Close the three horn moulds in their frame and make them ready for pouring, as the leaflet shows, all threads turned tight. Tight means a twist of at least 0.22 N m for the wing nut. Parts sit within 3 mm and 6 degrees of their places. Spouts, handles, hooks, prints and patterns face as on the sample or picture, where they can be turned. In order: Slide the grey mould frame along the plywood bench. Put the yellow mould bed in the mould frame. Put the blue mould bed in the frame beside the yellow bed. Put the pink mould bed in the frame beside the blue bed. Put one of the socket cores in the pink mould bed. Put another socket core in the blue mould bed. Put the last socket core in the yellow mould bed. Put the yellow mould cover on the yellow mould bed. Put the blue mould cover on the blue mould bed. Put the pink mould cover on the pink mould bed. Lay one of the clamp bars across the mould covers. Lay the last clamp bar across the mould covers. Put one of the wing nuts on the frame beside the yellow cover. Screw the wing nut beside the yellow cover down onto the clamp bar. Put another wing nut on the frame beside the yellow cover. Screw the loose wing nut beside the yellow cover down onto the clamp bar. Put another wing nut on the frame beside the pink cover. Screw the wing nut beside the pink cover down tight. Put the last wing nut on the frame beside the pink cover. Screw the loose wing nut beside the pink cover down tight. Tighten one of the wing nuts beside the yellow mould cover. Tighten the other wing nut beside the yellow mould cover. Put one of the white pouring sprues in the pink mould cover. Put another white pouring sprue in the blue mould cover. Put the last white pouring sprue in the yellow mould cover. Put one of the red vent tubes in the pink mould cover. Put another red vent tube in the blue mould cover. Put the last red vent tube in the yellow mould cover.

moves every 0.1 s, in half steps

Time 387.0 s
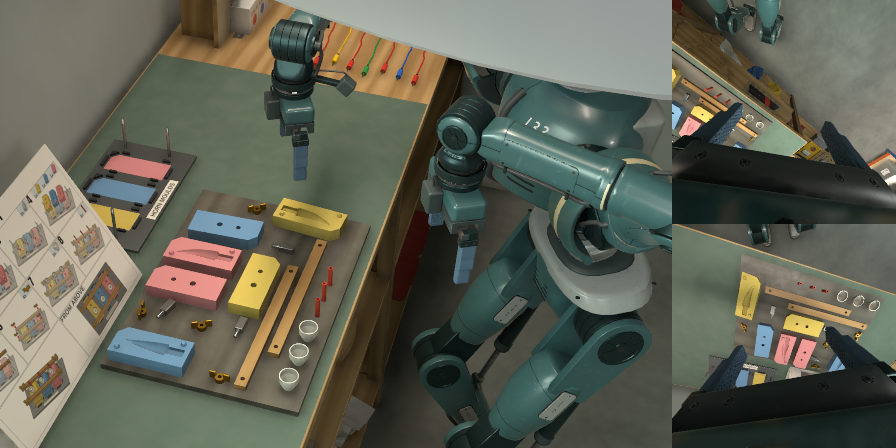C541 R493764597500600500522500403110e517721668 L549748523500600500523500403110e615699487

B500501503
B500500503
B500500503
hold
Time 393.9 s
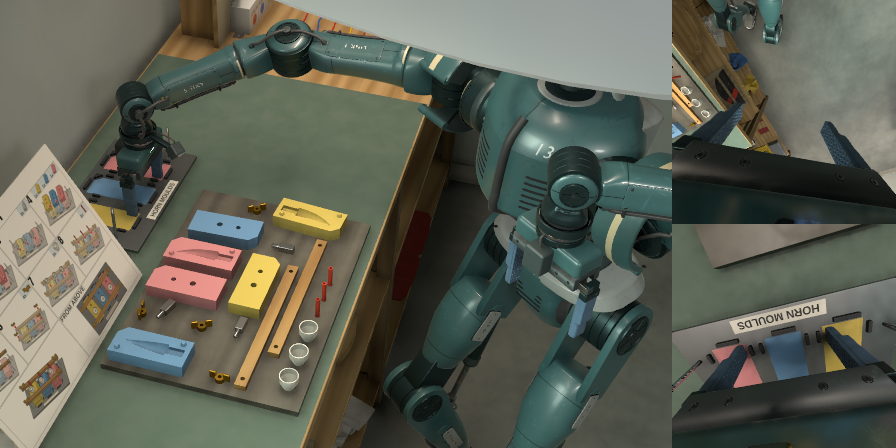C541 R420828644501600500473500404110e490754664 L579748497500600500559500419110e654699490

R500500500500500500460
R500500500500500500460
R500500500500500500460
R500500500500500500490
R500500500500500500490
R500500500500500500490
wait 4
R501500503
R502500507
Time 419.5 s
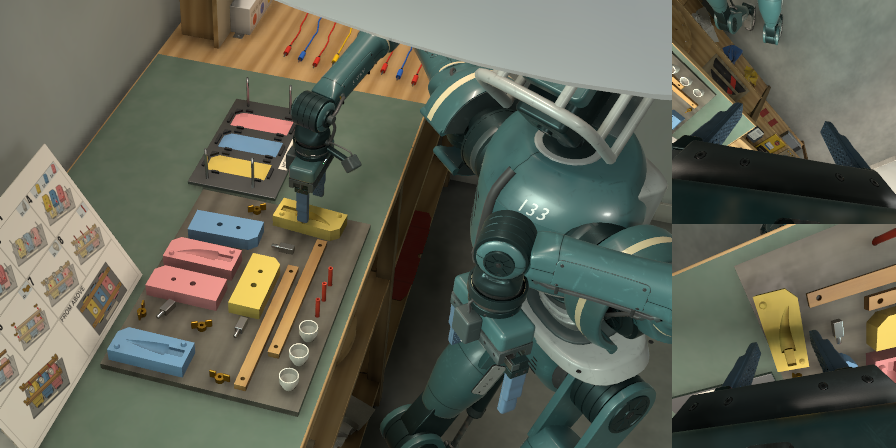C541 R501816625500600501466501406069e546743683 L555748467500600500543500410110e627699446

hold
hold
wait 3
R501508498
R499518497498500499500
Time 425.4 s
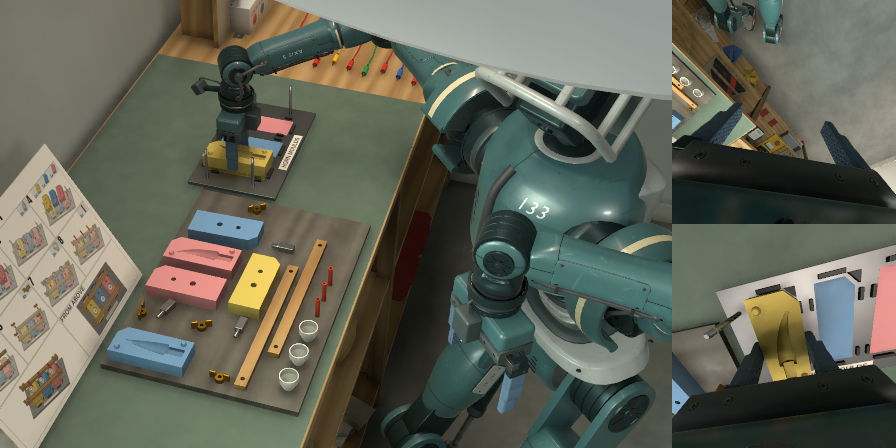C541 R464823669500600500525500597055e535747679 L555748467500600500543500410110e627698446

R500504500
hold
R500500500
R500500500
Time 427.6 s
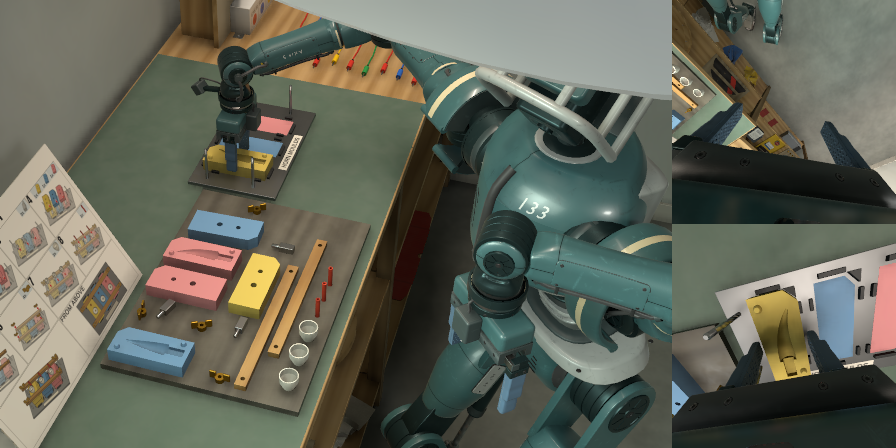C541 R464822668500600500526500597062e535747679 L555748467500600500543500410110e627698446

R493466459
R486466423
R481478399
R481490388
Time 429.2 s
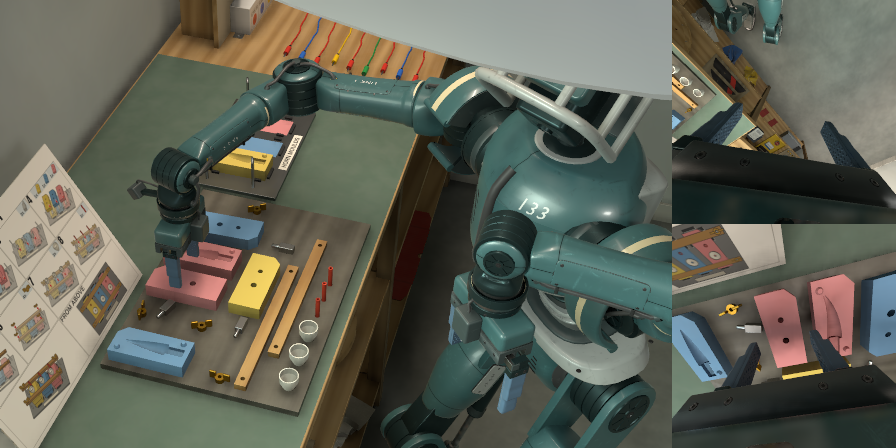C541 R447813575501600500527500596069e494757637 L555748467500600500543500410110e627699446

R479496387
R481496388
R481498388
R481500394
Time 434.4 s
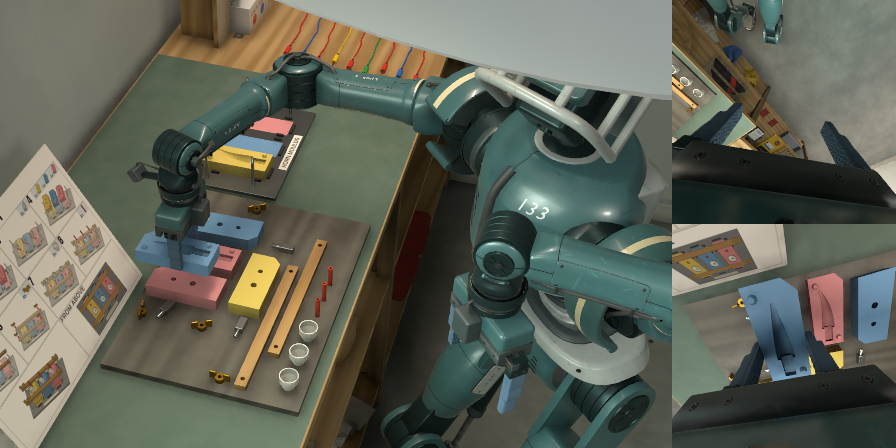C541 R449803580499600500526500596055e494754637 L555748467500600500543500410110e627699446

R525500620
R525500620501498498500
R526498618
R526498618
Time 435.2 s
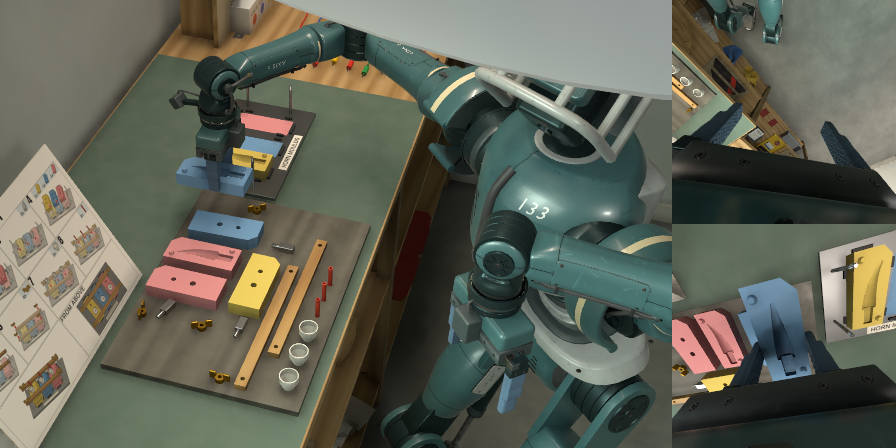C541 R460803633500600500525500597055e522750672 L555748467500600500543500410110e627699446

R526498618
R524498616
R524498618e559490531
R523498620e556492523
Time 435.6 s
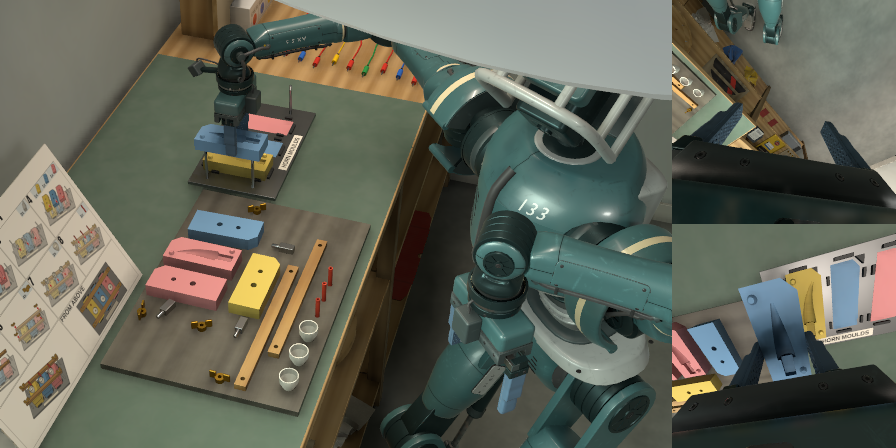C541 R465804659500600500526500597055e536747680 L555748467500600500543500410110e627699446

R524502618e547494518
R525512614e540494513
R523538601500498500500e527496509
R517562582e511500504
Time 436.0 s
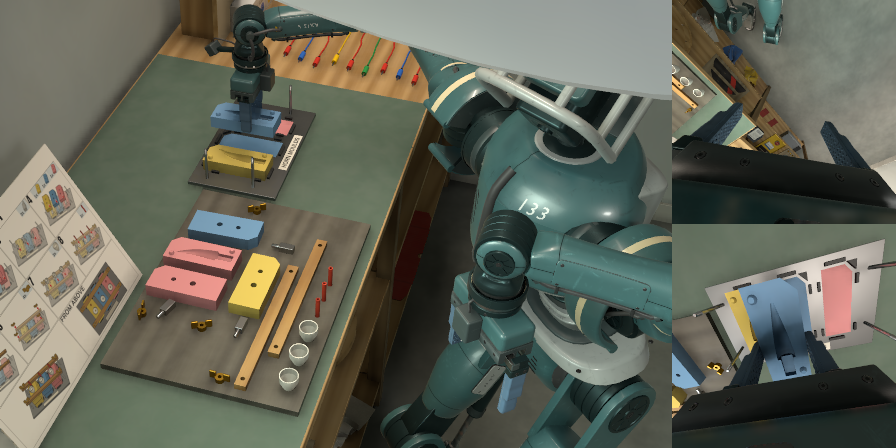C541 R470810682500600499525501597055e545745683 L555748467500600500543500410110e627699446

R509568547502500501500
R504560520
R501538503
R500518500
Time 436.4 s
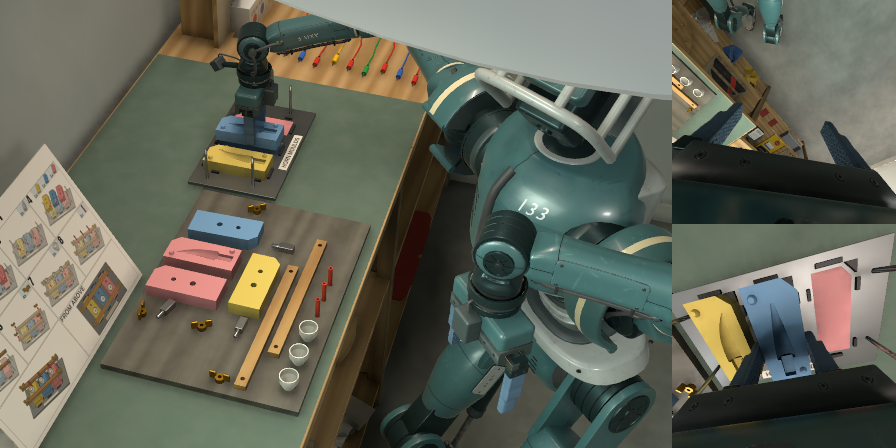C541 R471821687500600500525500597055e544746682 L555748467500600500543500410110e627699446

R501506498
hold
hold
R500498500
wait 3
R500502500
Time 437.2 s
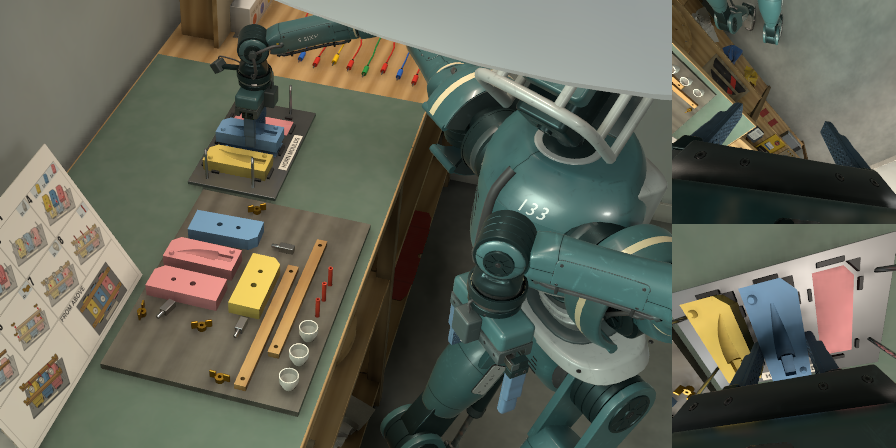C541 R471822687500600500525500597055e543746682 L555748467500600500543500410110e627699446

R500504500
R500506500
R500504500
R500502500
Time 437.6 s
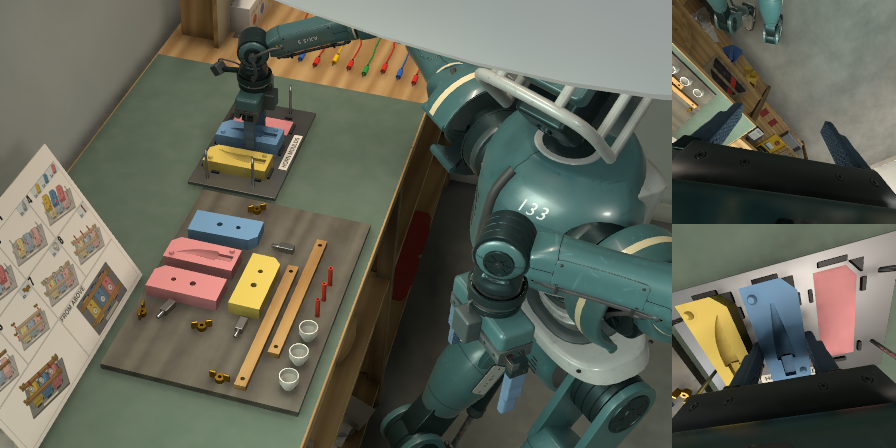C541 R471824687500600500525500597055e543746682 L555748467500600500543500410110e627699446

R500500500
hold
R501500498
hold
R502500501
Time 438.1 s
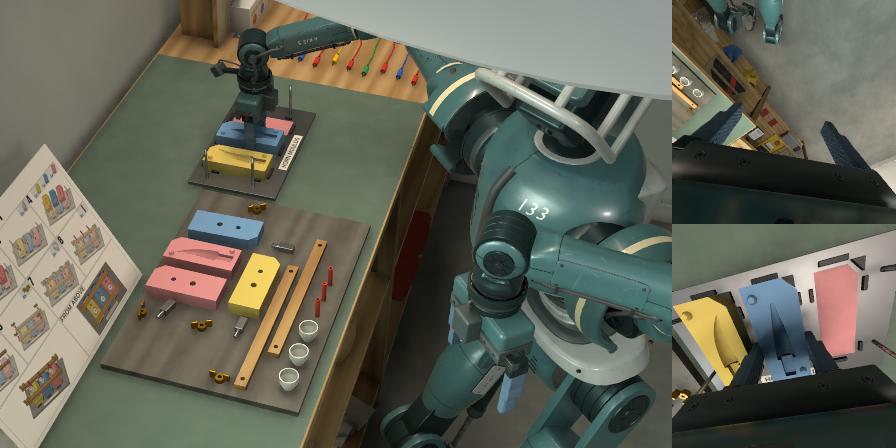C541 R471824687500600500525500597055e543746682 L555748467500600500543500410110e627699446

R502504501
R500508500
hold
hold
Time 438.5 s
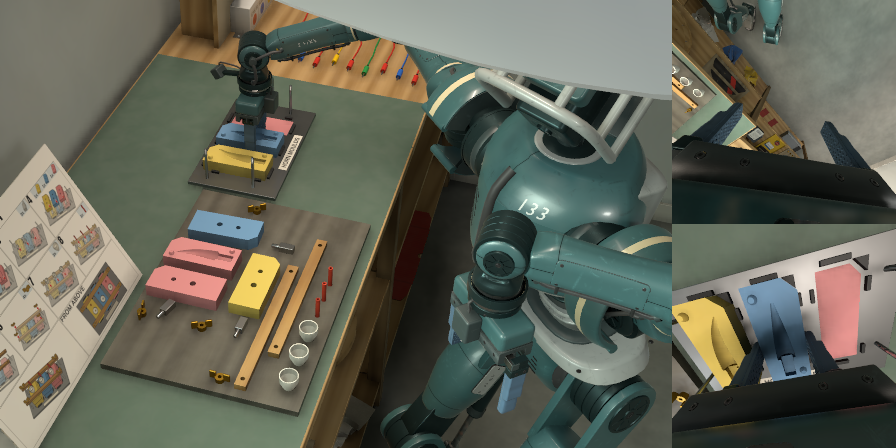C541 R471826687500600500525500597055e542746682 L555748467500600500543500410110e627699446

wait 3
R500500500
hold
hold
R500502500500500500510
R500502500500500500507
hold
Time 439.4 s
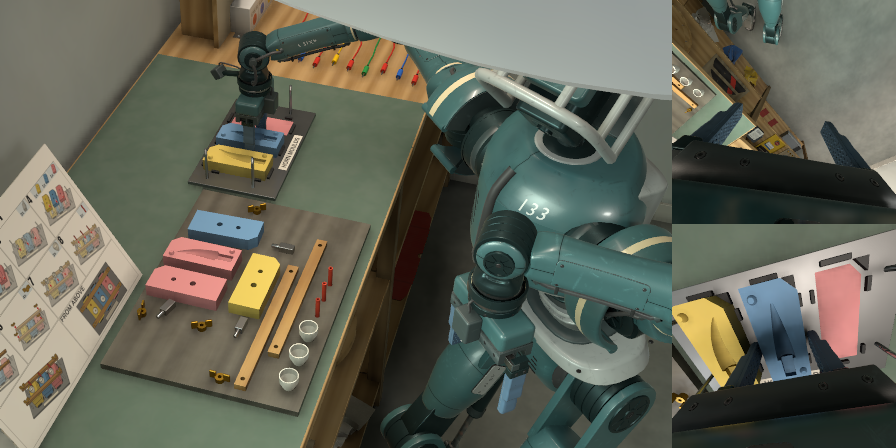C541 R471826687500600500525500597062e542746682 L555748467500600500543500410110e627699446

hold
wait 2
R500496500
R500490500
R500478500
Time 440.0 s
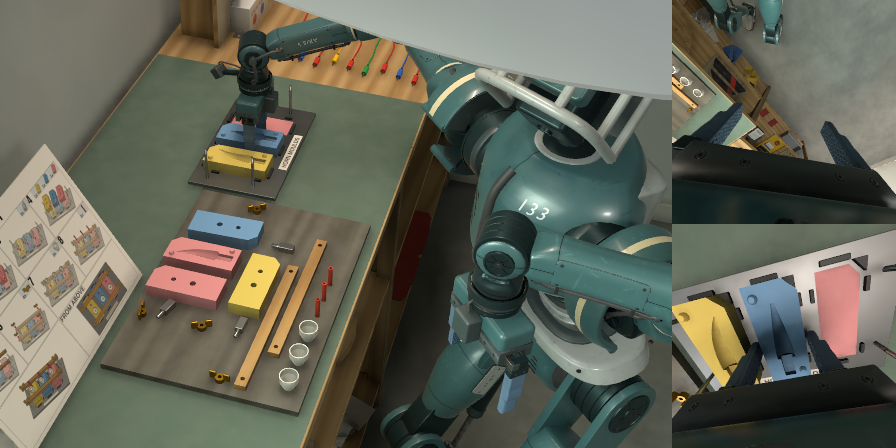C541 R471825687500600500525500597062e543746682 L555748467500600500543500410110e627699446

R498468493500500500507
R492464461
R485466425
R479476400
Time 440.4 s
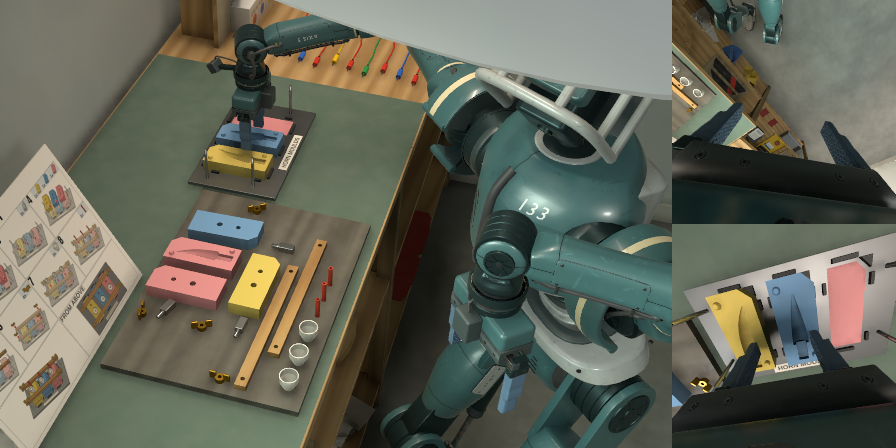C541 R470818678500600500525500597069e543745682 L555748467500600500543500410110e627699446

R478488391
R477494387
R477494387
R478494389498502499500
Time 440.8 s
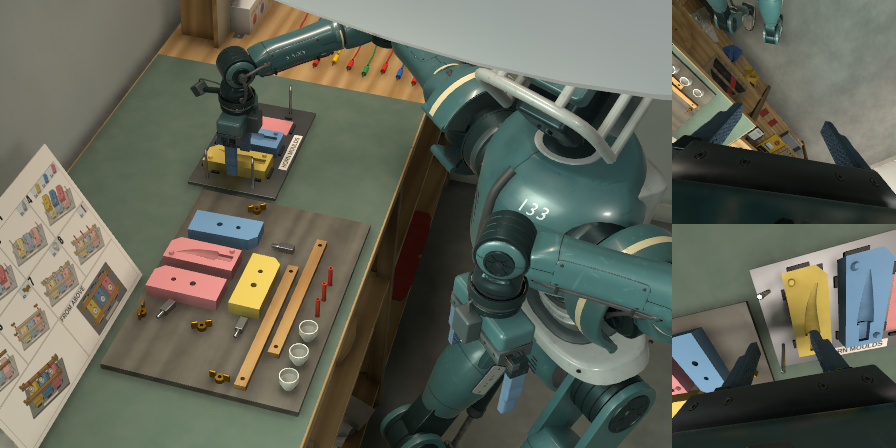C541 R465815654500600500525500597069e534747679 L555748467500600500543500410110e627699446

R477494387
R477494387
R477494387
R479494387e434510452
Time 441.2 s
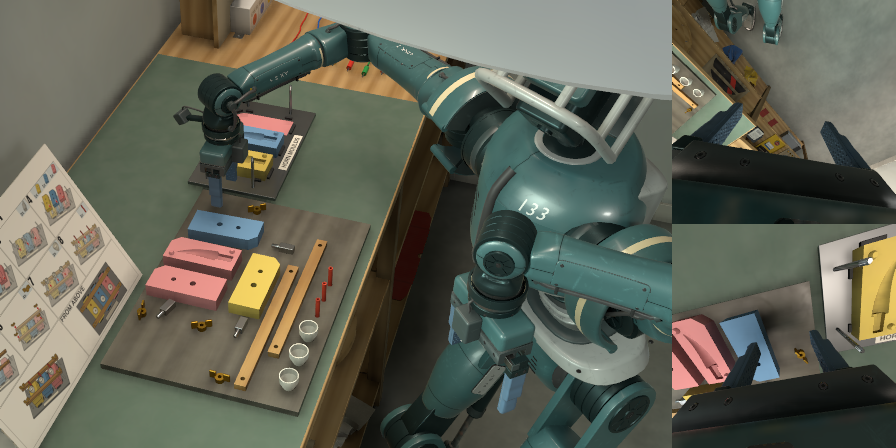C541 R460814629500600500526500597069e521751672 L555748467500600500543500410110e627699446

R477494387e434506446
R476496389e436506440
R478500396
R483506418
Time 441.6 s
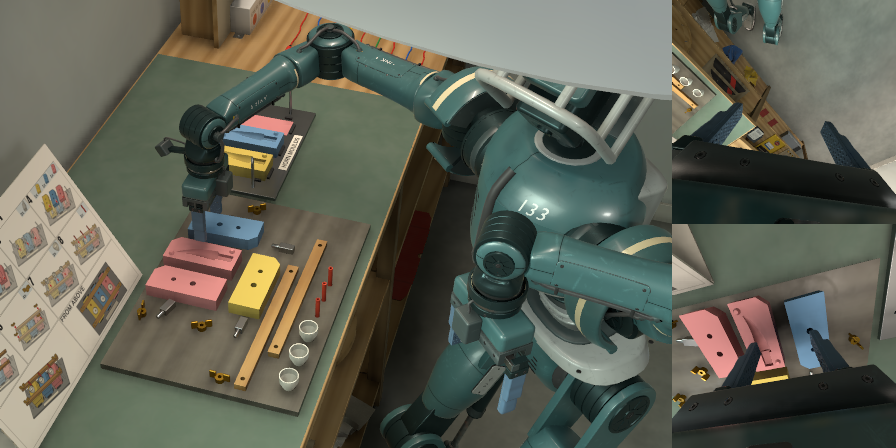C541 R454813605500600500526500597069e507753658 L555748467500600500543500410110e627699446

R489512446500502500500
R496514473
R500514494
R499508502
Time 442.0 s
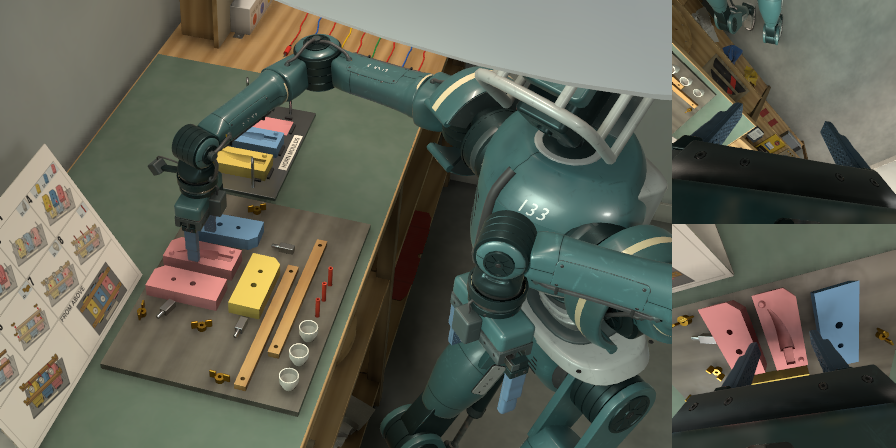C541 R453816597500600500527500596069e503754653 L555748467500600500543500410110e627699446

hold
R500500500
hold
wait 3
R498508499500498500500
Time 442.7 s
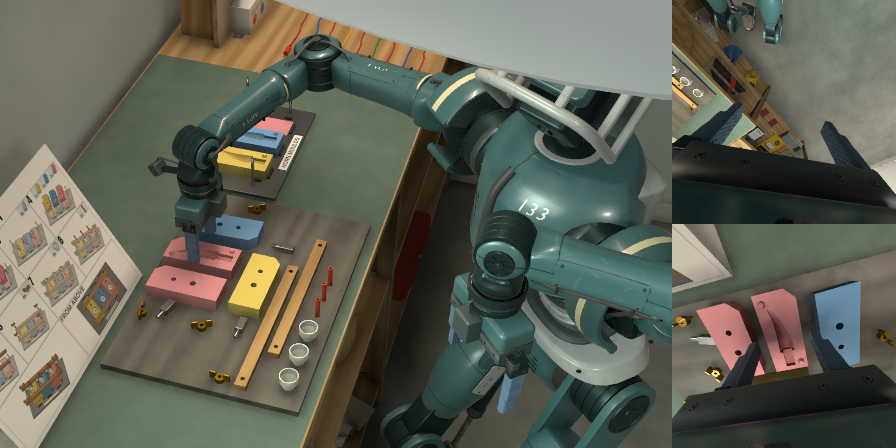C541 R453816597500600500527500596069e503755653 L555748467500600500543500410110e627699446

R498518499
R500530500
R500536500
R500528500
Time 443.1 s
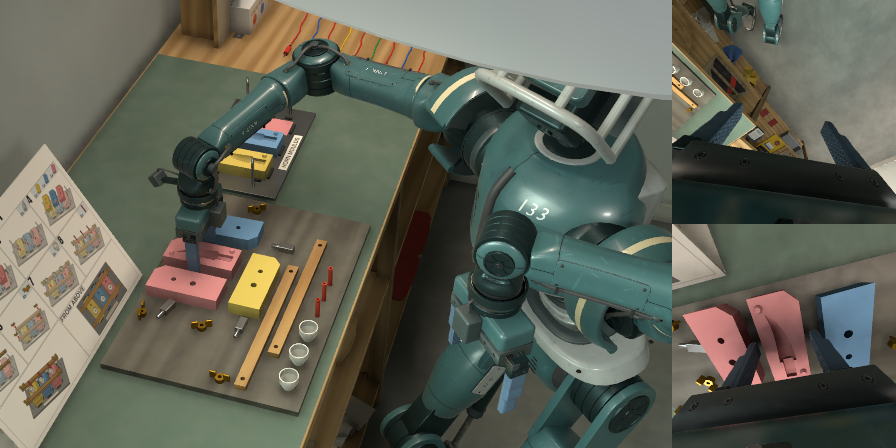C541 R453823597500600500526500597069e503756653 L555748467500600500543500410110e627699446

R500516500
R501508498
hold
R500500500
R500498500500500500460
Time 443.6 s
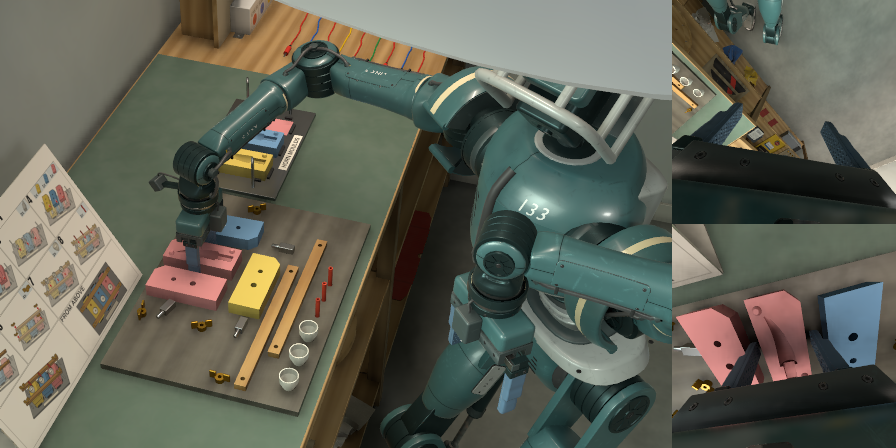C541 R453824597500600500526500597069e503757652 L555748467500600500543500410110e627699446

R500498500500500500460
R500500500500500500460
R500500500500500500460
R500500500500500500490
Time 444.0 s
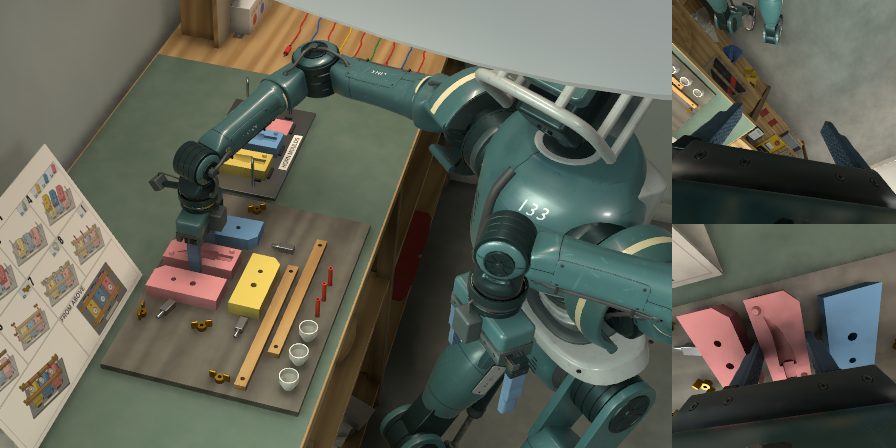C541 R453824597500600500526500597055e503757652 L555748467500600500543500410110e627699446

R500500500499500502490
R500500500500500500490
R500500500500500500500
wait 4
R500496500
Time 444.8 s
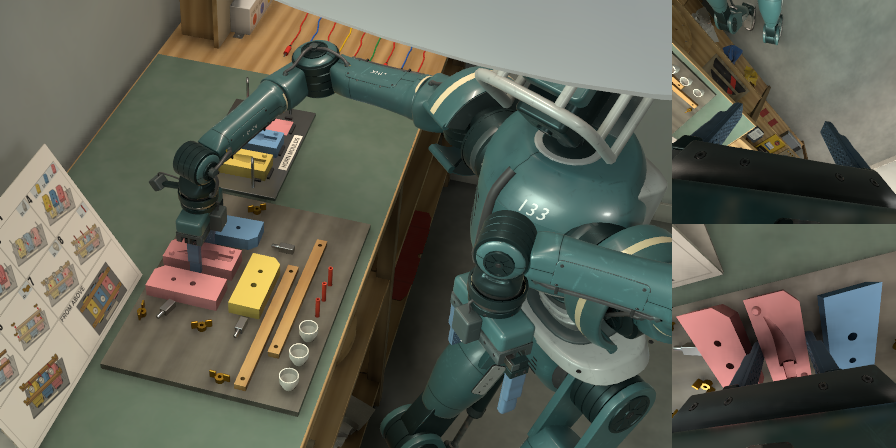C541 R453824597500600500526500597055e503757652 L555748467500600500543500410110e627699446

R500490500
R500474500
R499458502
R502430511
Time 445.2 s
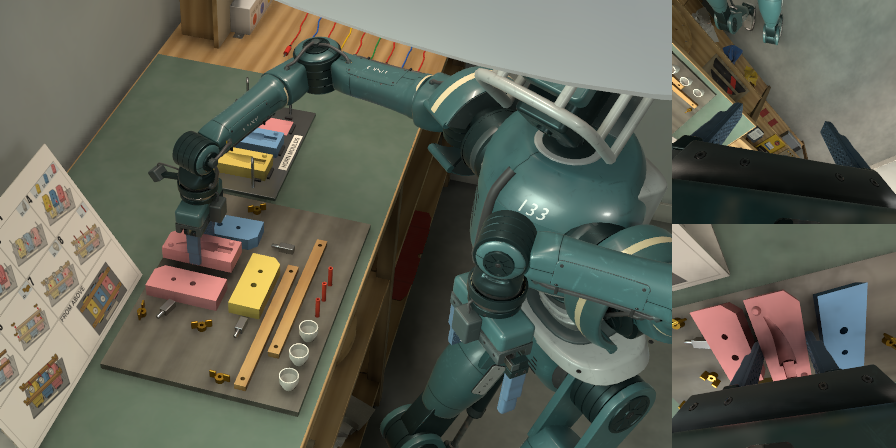C541 R453817598500600500526500597055e503756653 L555748467500600500543500410110e627699446

R506410525
R511418556
R516438585
R519466606
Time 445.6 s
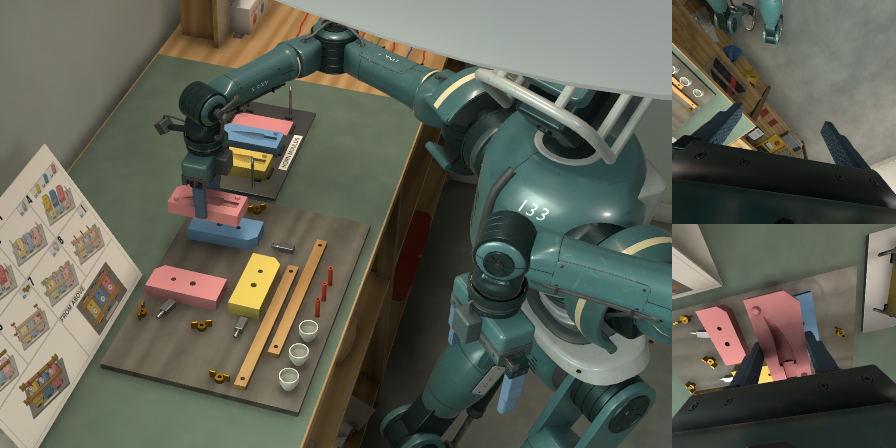C541 R456802612500600500526500597055e510751662 L555748467500600500543500410110e627699446

R521488613
R521498615
R521498615
R521498615
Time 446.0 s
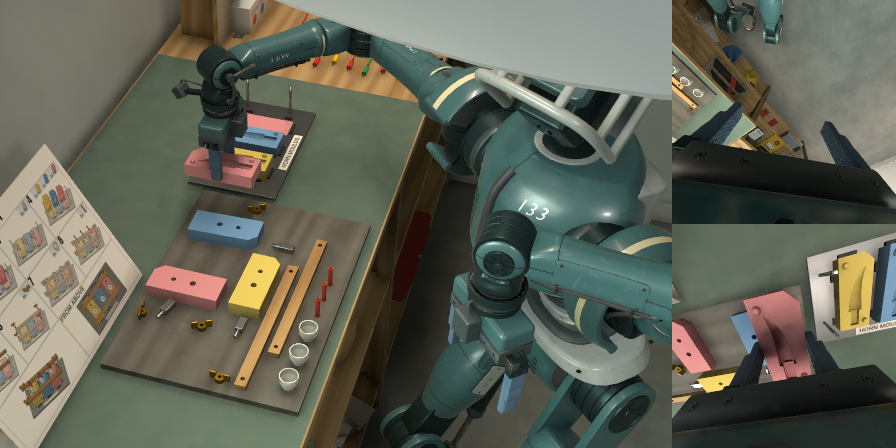C541 R460801637500600500526500597055e524749674 L555748467500600500543500410110e627699446

R521498615
R521498615
R521498615
R521498615
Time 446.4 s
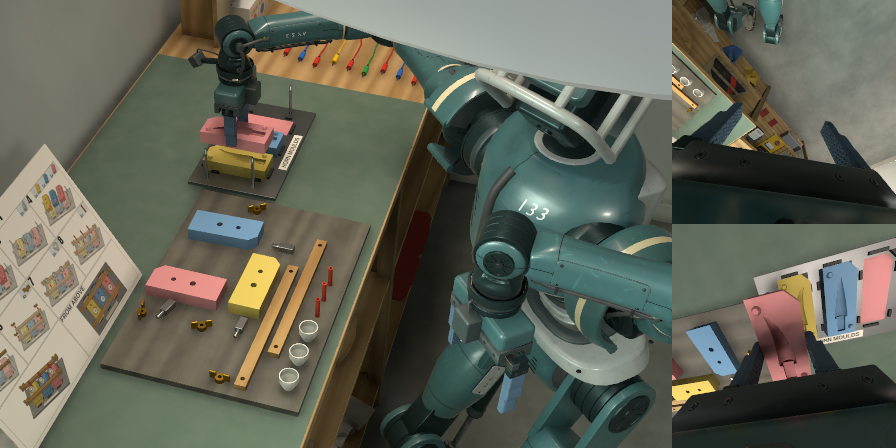C541 R465801663500600500526500597055e537747680 L555748467500600500543500410110e627699446

R521498613e541498516
R522498615500498500500e536500512
R522500615e525502508
R521508613
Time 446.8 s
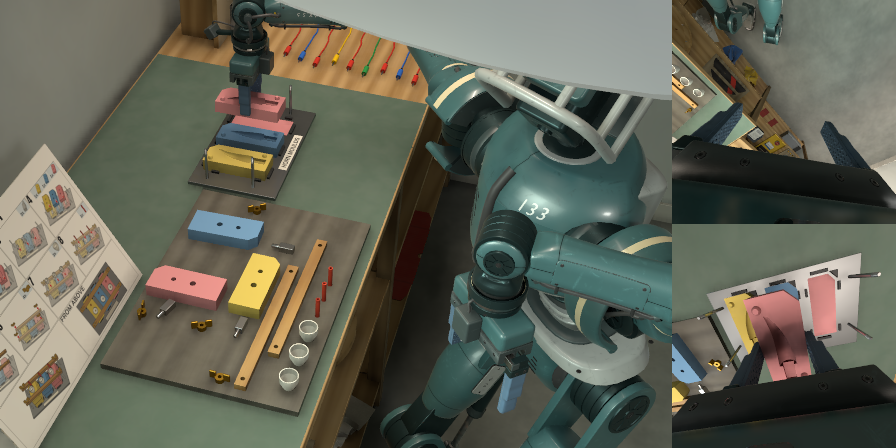C541 R470802688500600499525501597055e545747683 L555748467500600500543500410110e627699446

R521522606
R517550588
R512576565
R505576535
